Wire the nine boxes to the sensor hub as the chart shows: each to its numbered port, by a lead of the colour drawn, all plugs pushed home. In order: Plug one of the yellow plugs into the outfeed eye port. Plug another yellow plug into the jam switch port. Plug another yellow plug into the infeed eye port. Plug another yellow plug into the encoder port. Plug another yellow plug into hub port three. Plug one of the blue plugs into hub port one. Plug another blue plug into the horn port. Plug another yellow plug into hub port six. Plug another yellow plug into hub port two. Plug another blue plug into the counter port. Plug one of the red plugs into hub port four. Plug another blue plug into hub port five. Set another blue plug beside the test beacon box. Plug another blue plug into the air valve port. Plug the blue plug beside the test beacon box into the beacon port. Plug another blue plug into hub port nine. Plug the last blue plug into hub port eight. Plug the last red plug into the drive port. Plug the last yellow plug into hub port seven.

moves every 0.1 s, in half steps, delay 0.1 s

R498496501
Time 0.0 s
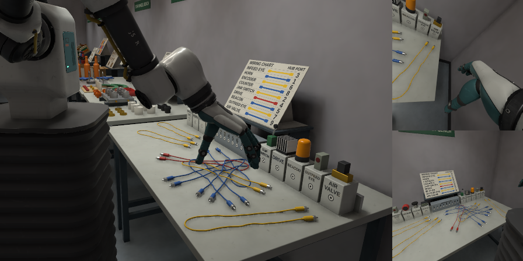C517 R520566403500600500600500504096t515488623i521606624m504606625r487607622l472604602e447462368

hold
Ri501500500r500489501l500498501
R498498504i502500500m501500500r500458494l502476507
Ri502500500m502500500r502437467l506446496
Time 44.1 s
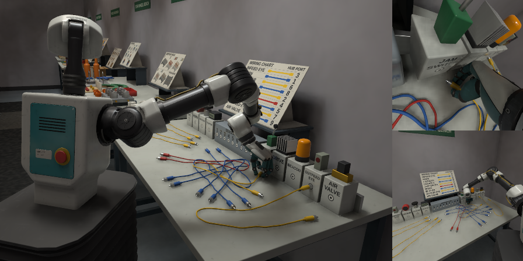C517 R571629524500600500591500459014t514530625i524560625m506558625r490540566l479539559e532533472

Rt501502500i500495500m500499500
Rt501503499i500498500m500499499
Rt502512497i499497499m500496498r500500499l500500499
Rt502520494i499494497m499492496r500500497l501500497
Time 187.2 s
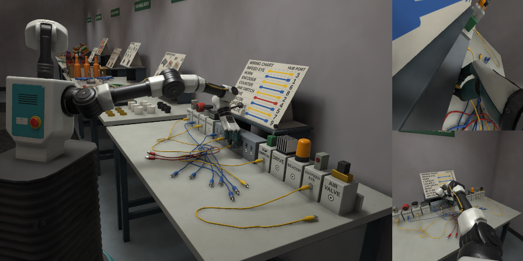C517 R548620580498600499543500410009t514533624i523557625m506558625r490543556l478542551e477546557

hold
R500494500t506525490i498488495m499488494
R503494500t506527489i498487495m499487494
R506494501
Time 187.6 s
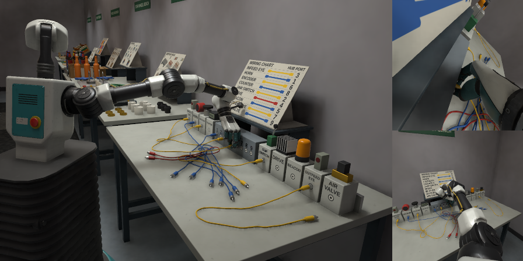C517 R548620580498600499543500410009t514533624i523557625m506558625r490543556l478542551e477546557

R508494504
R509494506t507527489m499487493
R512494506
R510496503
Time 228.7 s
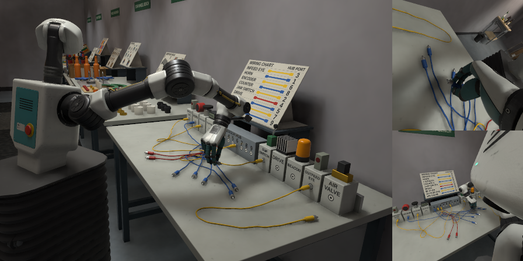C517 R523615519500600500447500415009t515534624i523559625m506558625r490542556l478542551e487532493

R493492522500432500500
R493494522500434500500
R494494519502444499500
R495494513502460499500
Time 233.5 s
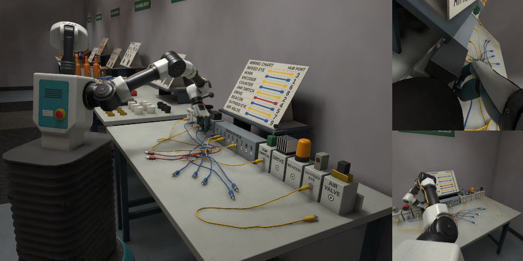C517 R517620641502600501544500410009t514534624i524559625m507559625r490543556l478542551e475531602

Rt505521492m499488494
hold
hold
R504494502t506525490i498490496m498486493
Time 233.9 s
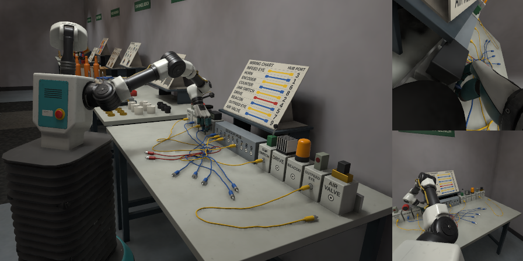C517 R518620641502600501543500410009t514534624i524558625m507559625r490543556l478542551e475531603

Rt506526490i498489496
R508496504
R511496505
R512496506t507526489
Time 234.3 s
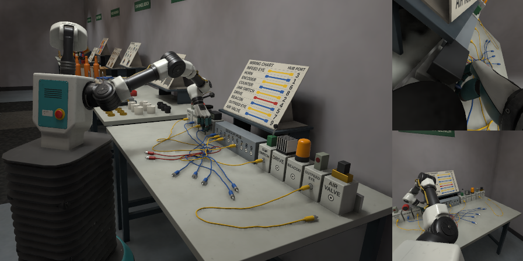C517 R518620642501600501543500410009t513534624i524558625m505559625r490543556l478542551e475531603

R513494505
R511496505
R510494503
R508494504
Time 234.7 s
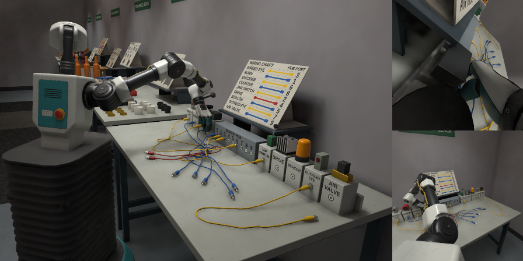C517 R519620642501600501543500410009t513534624i523558625m505559625r490543556l478542551e475532604

hold
R508494504
hold
R504494502t509526489i498489496
R500494500
R496494498502500496500
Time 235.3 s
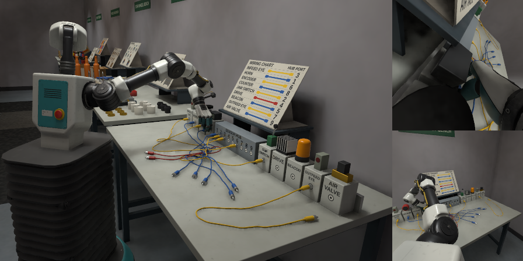C517 R519620642501600501543500410009t513534624i523558625m505559625r490543556l478542551e475532604

R493494497
R495494496
hold
hold
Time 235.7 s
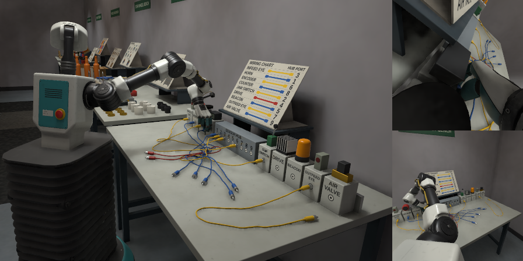C517 R519620642503600502544500410009t514535624i523559625m505559625r490543556l478542551e475531603

Rt504514496i499494498m500493497
Rt499500500i499500500m500499500
Rt500498500i500502500m500502500
Rt500497500i500504500m500504500
Rt501495500i500506500m500506500r500499502l500499501
Ri500505500m501505500r500497503l501497503
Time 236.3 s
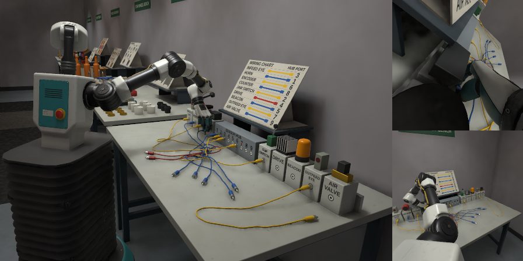C517 R519620642503600502543500410014t514531624i523561625m505561625r490543556l478542551e475531603

Rr500498506l501498505
Rr500499504
Rt501500500l500500502
Rr500500502l500500502
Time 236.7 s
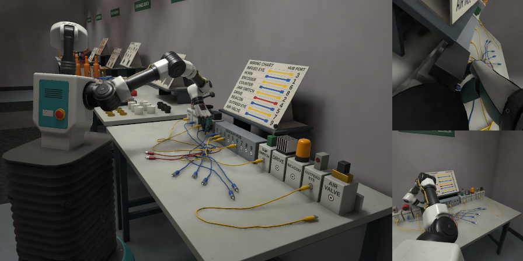C517 R519620642503600502543500410023t515527624i523566625m506566625r490540561l479539555e475531603

R498486497
R498470497r500500502
R478458493500494500500r500500502l500500502
R447454483500484500500r500500502
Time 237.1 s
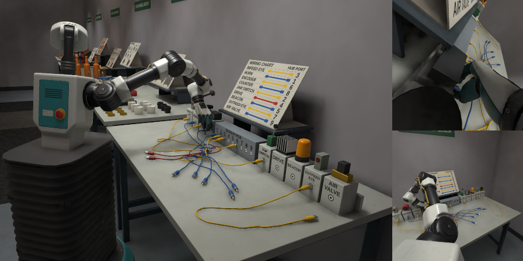C517 R519617642503600502544500410023t515527624i523566625m506566625r490540564l479539558e475530602

R433462488500466500500r500500502
R447478505500442500500
R466494524498426501500
R473500531498422501500
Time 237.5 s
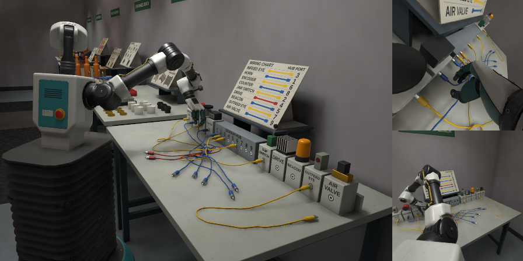C517 R508611641502600503569500427023t515527624i523566625m506566625r490540566l478539559e474522594

R474500533498422501500
R473498531500422500500
R473496531500420500500
R472498529500420500500
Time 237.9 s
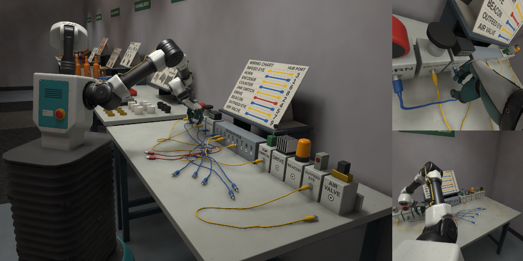C517 R503612648500600502597500474023t515527624i523566625m506566625r490540566l478539559e472518589

R473498531500420500500
R473498531500422500500
R473498531500422500500
R473498531499420498500
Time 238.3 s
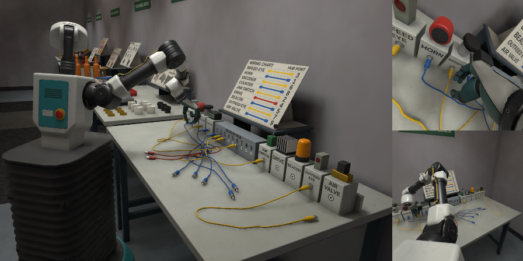C517 R498612654499600500595501530023t515527624i523566625m506566625r490540566l478539559e475519581

R477498526500432497500
R484498519502452499500
R490498510501474502500
hold
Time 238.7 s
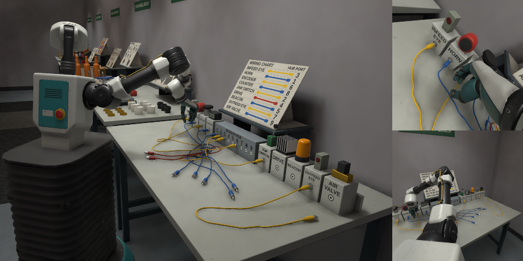C517 R494613659500600500576500565023t515527624i523566625m506566625r490540566l478539559e480525573

R496496501500498500500
hold
hold
hold
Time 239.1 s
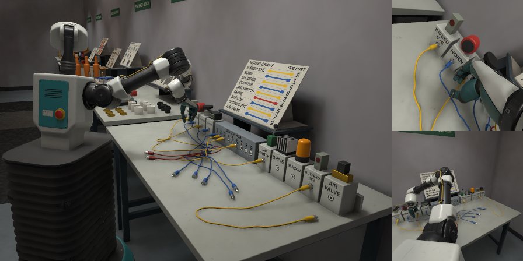C517 R494613660500600500573500568023t515527624i523566625m506566625r490540566l478539559e480526573

hold
R499496498
hold
hold
R497496500
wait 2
B498500501
B493499504
B486497508
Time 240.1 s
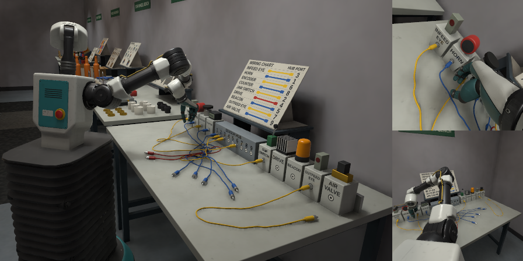C517 R494613660500600500573501568023t515527624i523566625m506566625r490540566l478539559e480526573

B479495511
B471493515
B464492519
B458491523
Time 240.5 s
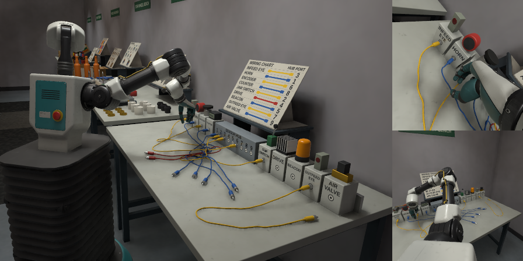C517 R490613655500600500571501571023t515527624i523566625m506566625r490540566l478539559e480526567

B452489526
B446487529
B441486532
B439485533
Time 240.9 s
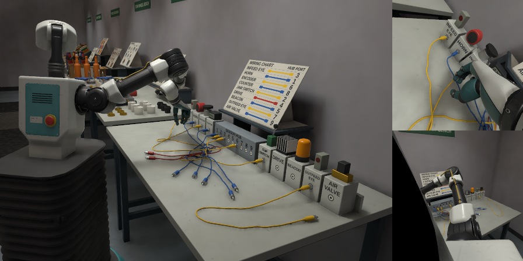C517 R484613646500600499566501575023t515527624i523566625m506566625r490540566l478539559e480526556

B435484535
R498498501 B432484537
B431483538
B431483538
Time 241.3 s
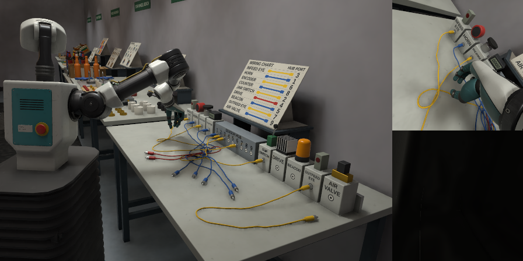C517 R476613631500600499558501582023t515527624i523566625m506566625r490540566l478539559e480526540

B429483539
B430483538
B433484536
B435484535
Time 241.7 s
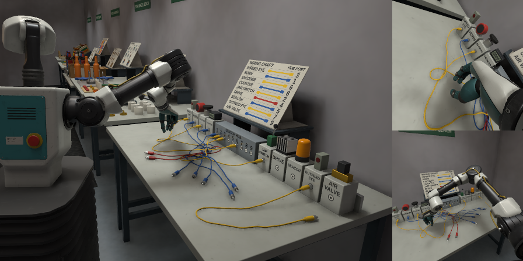C517 R467612610500600500547500588023t515527624i523566625m506566625r490540566l478539559e483526523

B437485534
B442486532
B445487530
B452489526
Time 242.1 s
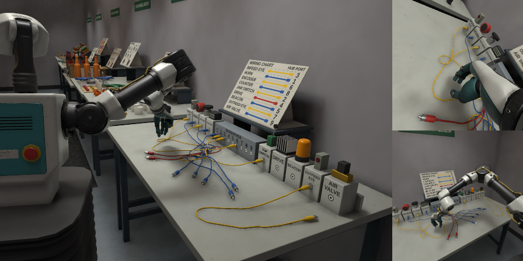C517 R463613595500600500539500592023t515527624i523566625m506566625r490540566l478539559e487526509

B457490523
B464492520
B470493517
B477495512
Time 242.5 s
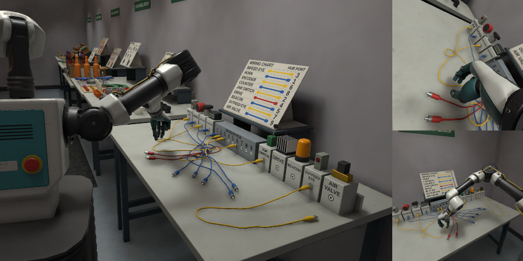C517 R461612582500600500532500595023t515527624i523566625m506566625r490540566l478539559e491525498

B485497508
B493499504
hold
hold
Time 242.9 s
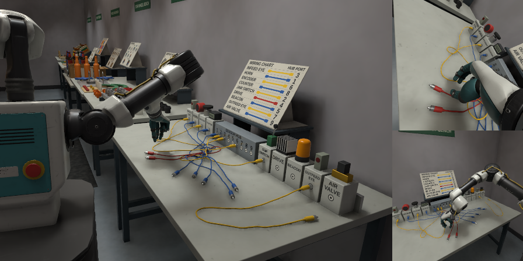C517 R460612576500600500528500596023t515527624i523566625m506566625r490540566l478539559e492525495

hold
hold
hold
hold
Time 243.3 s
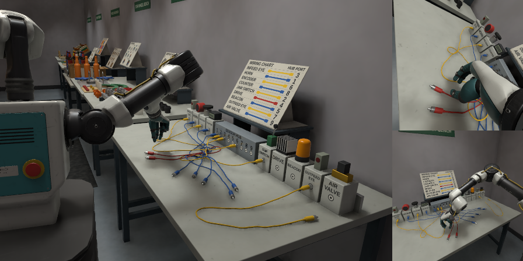C517 R460613576500600500528500596023t515527624i523566625m506566625r490540566l478539559e493526495

hold
R496500498
R487520495500498500500
R474546491500496500500
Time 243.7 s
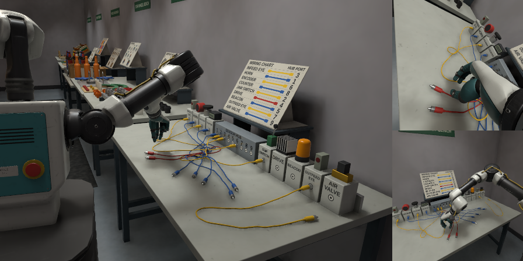C517 R460613576500600500528500596023t515527624i523566625m506566625r490540566l478539559e492526495

R469568490502494499500
R470572492
R479558490500496500500
R491534494
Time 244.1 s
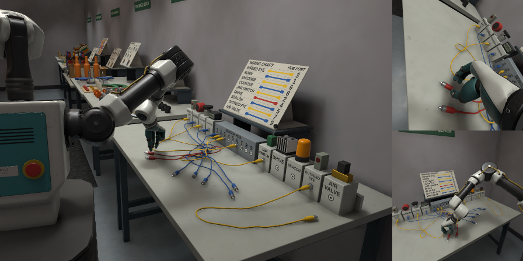C517 R455625575500600500525500597023t515527624i523566625m506566625r490540566l478539559e482522504

R498512497
hold
hold
hold
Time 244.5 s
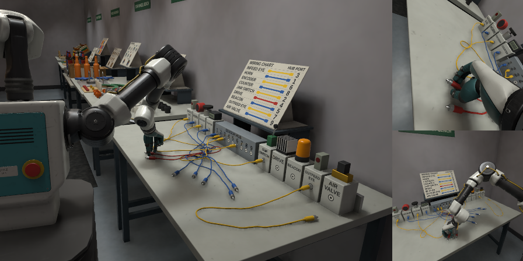C517 R453629574500600500524500597023t515528624i523566625m506566625r490540566l478539559e479522507

Rt500505500i500496500m500495500
hold
Ri500496500m500495500
Rt500506500i500496500m500495500
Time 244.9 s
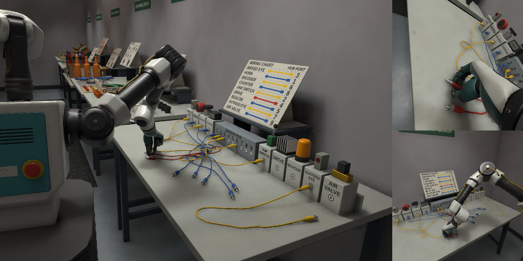C517 R453629574500600499524501597018t515529625i523562625m506561625r490540566l478539559e479522507

Rt500507499i500496500m500495500
R502502499t500508499i500496500m500495500
Rt501509499i500496500m500495500
Rt501503499i500495500m500500499
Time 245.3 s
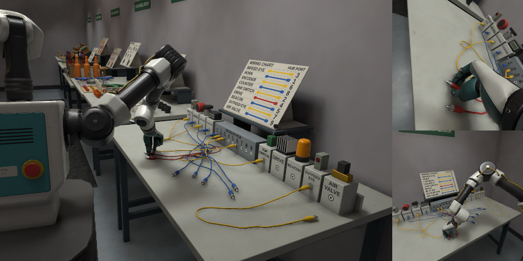C517 R453629574500600499524501597012t514530625i524558625m506557626r490540566l478539559e479522507

Rt501509497i500498499m500497498
Rt502517495i499495498m500494497r500500498l501500498
R500498497t502525491i498492496m500490495r500500497
R502492499t503525491i498491496m499490495r500500497l501501497
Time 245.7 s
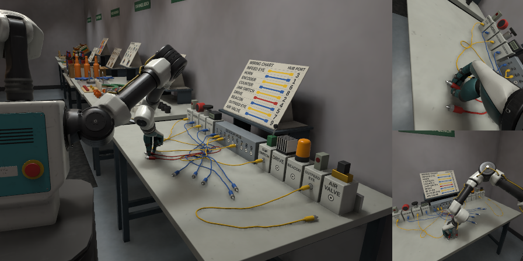C517 R453629574500600499524501597010t515531625i524557625m506556625r490540565l479539558e479522507

R502478499t502524492r500500497
R499460498t502523492i498490496m499489495r500500497l501500498
R498448497r500500497l500500498
R498446497r500500497l500500498
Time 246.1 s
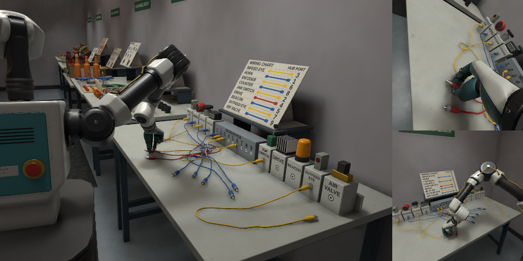C517 R454626575500600500524500597009t515533624i524557625m506556625r490540561l479540556e482522505

R502456496500506500500
R507468495500514500500r500501497l500501498
R515480494500532500500
R524488493500552500500
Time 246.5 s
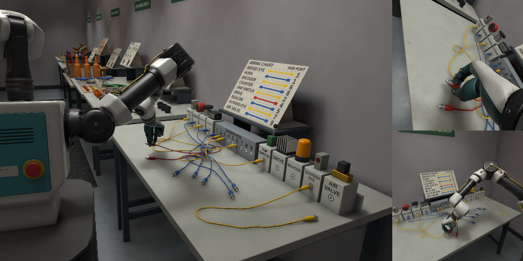C517 R455617574500600500531500595009t515533624i524557625m507557625r490541558l479540553e485521500

R532492490500568500500r499501499l500501499
R536494489500572500500
R538494488500574497500
R538494488499574498500t502522492r500502499
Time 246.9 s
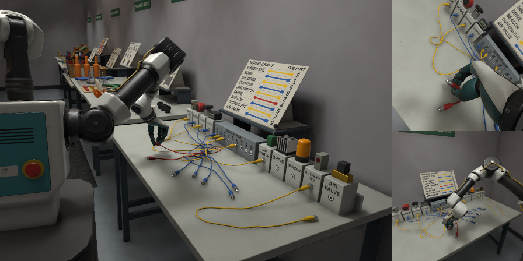C517 R461616573499600500566500575009t515533624i524557625m507557625r490542557l478541552e478516503

R536492489499574498500
R536494489500574500500
R535494488500572500500
R535494488500572500500
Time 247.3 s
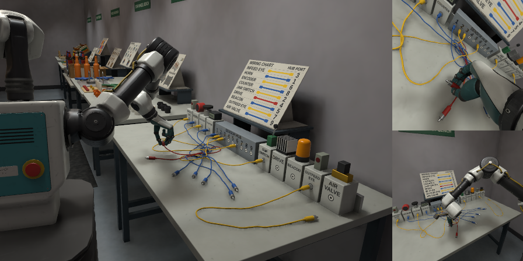C517 R469616571500600501597500526009t515533624i524557625m507557625r490543556l478542551e472516508

R536492489499572498500
R536494489499572498500
R536494489500572500500
R536494489500572500500
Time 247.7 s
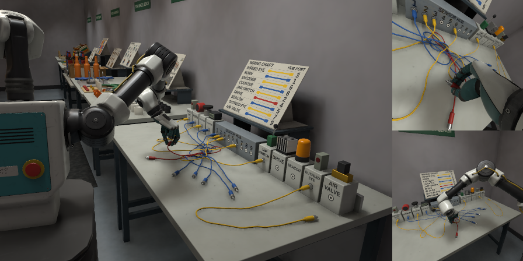C517 R477615569500600500597500475009t515533624i524557625m507557625r490543556l478542551e471520512

R538494488500572500500
R535494488500572500500
R531494488500562500500
R521494492500544500500
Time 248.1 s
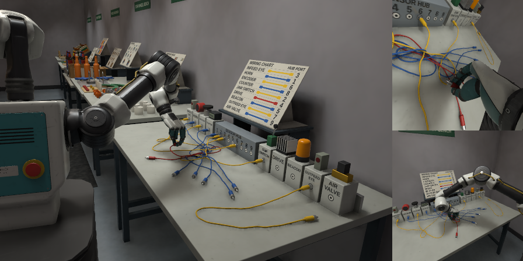C517 R485615568500600500572500431009t515533624i524557625m507557625r490543556l478542551e473527515

R511494495500526500500
R504496495
hold
hold
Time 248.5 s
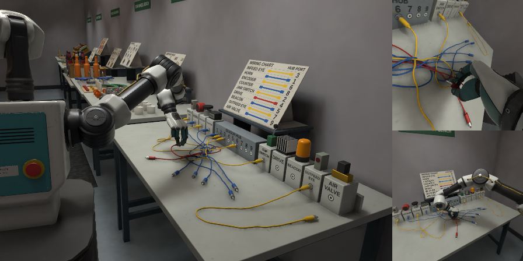C517 R487614567500600500560500420009t515533624i524557625m507557625r490543556l478542551e474531516

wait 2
B502499499
B508496495
B517490489
R500500503m498488494 B526485483
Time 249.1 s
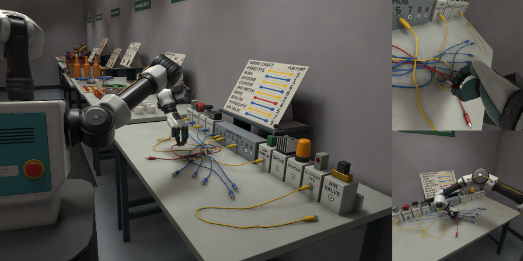C517 R488614567500600501560500420009t515533624i524557625m507557625r490543556l478542551e475531518

R501500504498500501500 B533481478
B539478474
B542476472
B543475471
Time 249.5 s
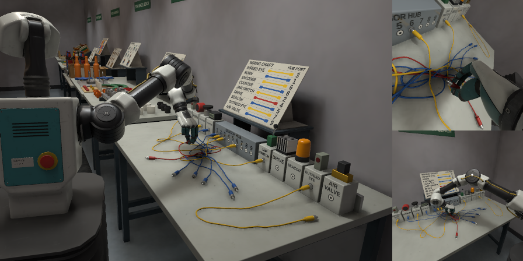C517 R500614577500600500555500416009t515533624i523557625m505556625r490543556l478542551e484531528

B542476472
R499496496 B537478475
B532481479
B524486484
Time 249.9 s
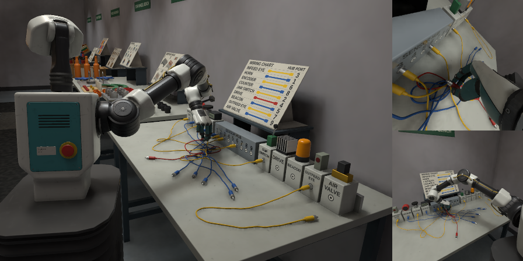C517 R517615588500600500548500412009t515533624i523557625m505556625r490543556l478542551e497531539

B515492490
hold
hold
hold
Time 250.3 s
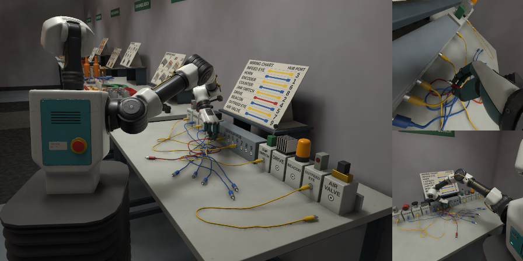C517 R525615591500600500545500411009t515533624i523557625m505556625r490543556l478542551e503530543

hold
hold
hold
hold
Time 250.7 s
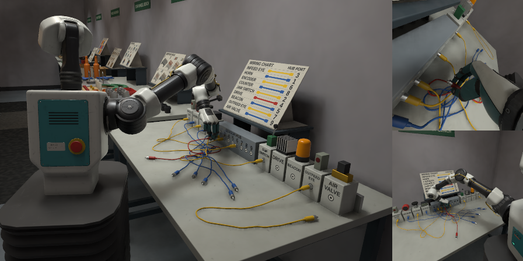C517 R524614591500600500545500411009t515533624i523557625m505556625r490543556l478542551e502531544

hold
hold
hold
R502496499
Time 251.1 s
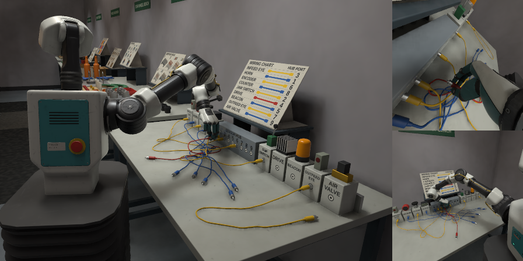C517 R524614591500600500545500411009t515533624i523557625m505556625r490543556l478542551e502531544

R523496506500500503500t501522492
R545498512498500504500
R560508516498500504500
R558518516498500504500
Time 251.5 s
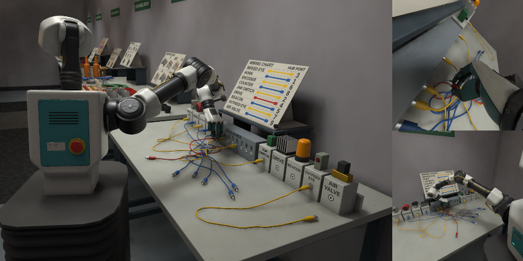C517 R530615593498600499545500411009t515533624i523557625m505556625r490543556l478542551e502533545

R536522509
R511522502
R498512497
hold
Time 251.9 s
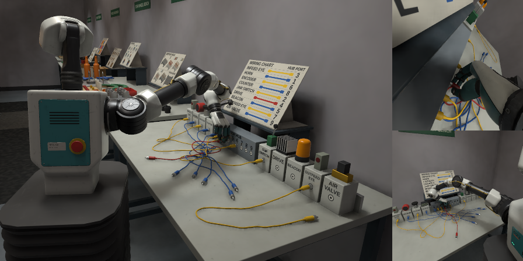C517 R537620595496600498545500411009t515533624i523557625m505556625r490543556l478542551e502541549

hold
hold
R506494501502498499500
R511494502502496499500
R512494504
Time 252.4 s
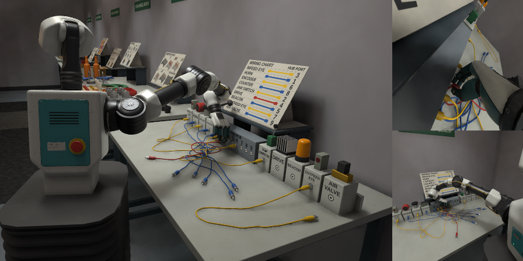C517 R537620595496600498545500411009t515533624i523557625m505556625r490543556l478542551e502541549

R511496502
R508496501
R507496500
R504496499
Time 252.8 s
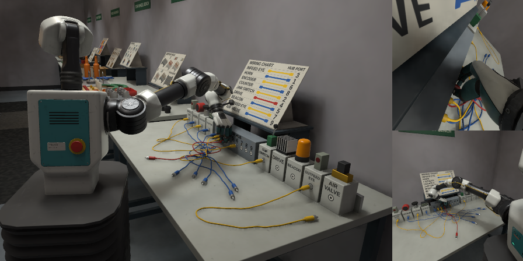C517 R540620596497600498546500411009t513532624i523557625m505556625r490543556l478542551e502543550

hold
hold
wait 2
R503496500
R506496501t504526491i498489496m500486493
